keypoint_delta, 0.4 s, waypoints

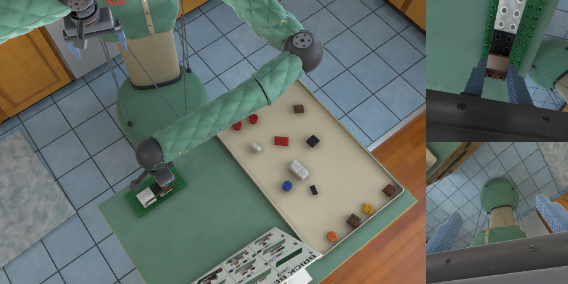R -318 886 660, 0 100 0, -97 0 -22, 110. L -193 1234 417, 0 100 0, -59 0 81, 31. Camera 1335, -3 91 40, 100 3 0

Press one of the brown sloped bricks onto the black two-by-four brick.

R501500500499500500499500500 L501506500516500476481500525
